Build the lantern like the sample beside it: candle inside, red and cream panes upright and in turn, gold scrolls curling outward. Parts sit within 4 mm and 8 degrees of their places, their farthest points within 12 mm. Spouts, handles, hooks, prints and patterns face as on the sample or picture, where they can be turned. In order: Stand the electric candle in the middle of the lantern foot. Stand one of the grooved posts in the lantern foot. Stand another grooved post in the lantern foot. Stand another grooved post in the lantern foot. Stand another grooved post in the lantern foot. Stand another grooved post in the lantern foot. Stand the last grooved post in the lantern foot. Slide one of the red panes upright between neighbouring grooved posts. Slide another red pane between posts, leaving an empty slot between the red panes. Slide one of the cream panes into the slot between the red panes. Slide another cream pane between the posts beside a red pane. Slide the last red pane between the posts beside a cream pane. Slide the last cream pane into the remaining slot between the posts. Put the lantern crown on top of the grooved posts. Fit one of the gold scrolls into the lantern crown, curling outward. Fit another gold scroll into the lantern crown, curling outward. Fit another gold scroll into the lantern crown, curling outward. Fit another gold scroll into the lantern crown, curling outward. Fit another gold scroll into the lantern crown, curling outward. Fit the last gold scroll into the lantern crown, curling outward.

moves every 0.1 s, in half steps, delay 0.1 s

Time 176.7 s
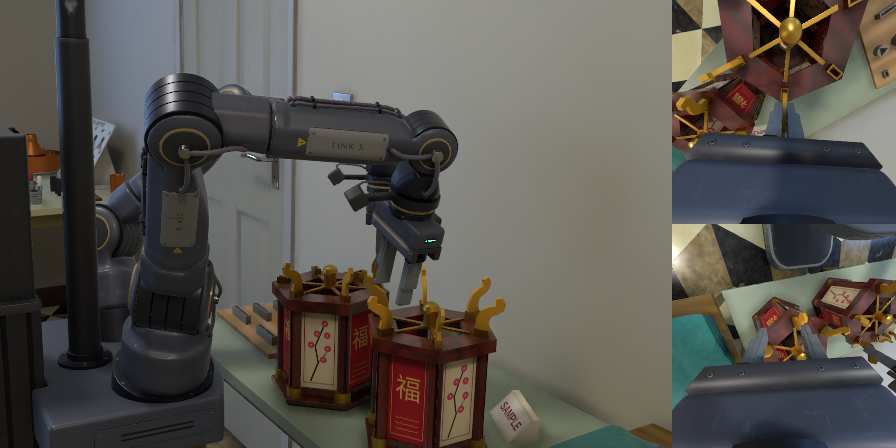C513 R522591539486596526455471584048e454528506 L523601608500600500521500598006e454539646

L496514501
L498516502
L498518500
L498520500
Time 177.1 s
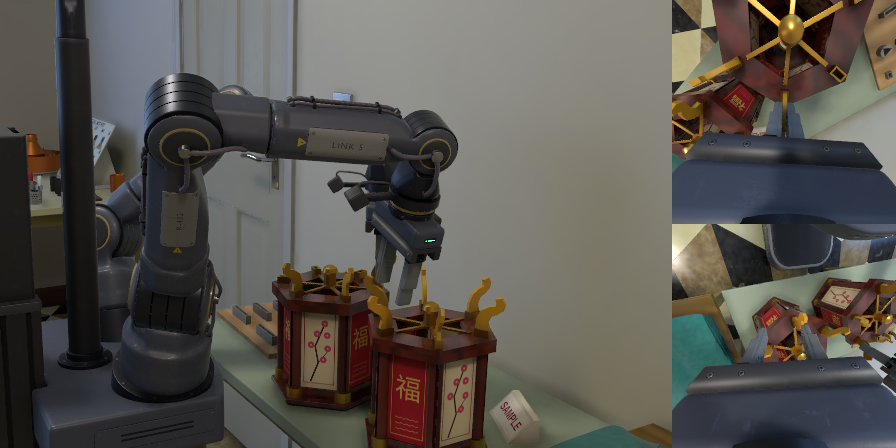C513 R522591539486596526455471584048e454528506 L523604608500600500521500598006e455540646

L498524502
L498520502
hold
L498510502
L496504501
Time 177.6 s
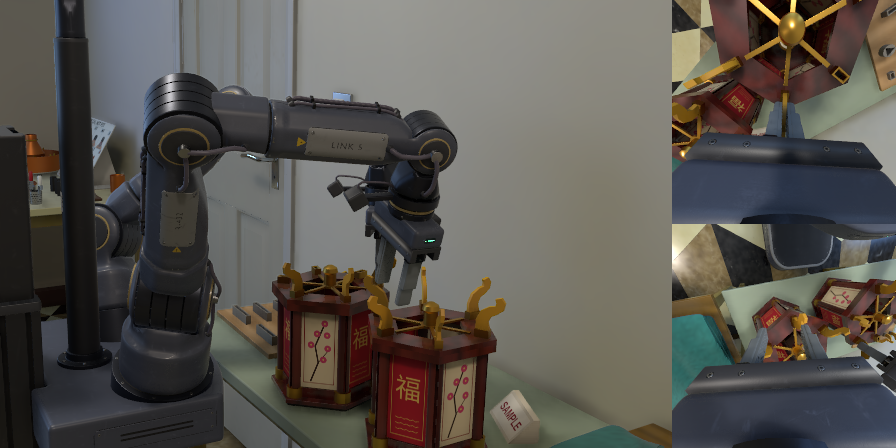C513 R522591539486596526455471584048e455528506 L523606608500600500521500598006e455540647

L496502501
hold
hold
L498502502500500500516
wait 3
